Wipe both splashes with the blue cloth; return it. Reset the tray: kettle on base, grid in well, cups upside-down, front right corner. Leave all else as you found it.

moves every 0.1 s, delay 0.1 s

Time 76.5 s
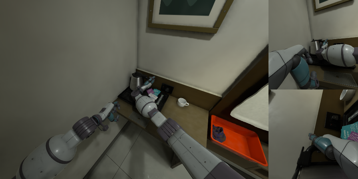C542 R532638455495467594598516510000t584617599i533597629m507601637e550628305 L473644345548582531497537407020t524470633i525413635m509446593e366634223 E502542

R501500498i500502500
R501500498
R501501498
R501501498
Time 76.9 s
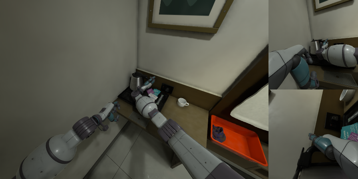C542 R533637454495467594598516510000t584617599i533600630m507605637e551629304 L473644345548582531497537407020t524470633i525413635m509446593e366634223 E502542

R501500498
R501501498
R501501498
R501500498
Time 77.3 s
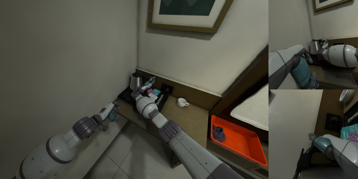C542 R533638453495467594598516510000t584617599i533600630m507605637e552629303 L473644345548582531497537407020t524470633i525413635m509446593e366634223 E502542

R501500498
R501500498
R501501498 L502502500501500501500
R501500498 L515512498504498507500
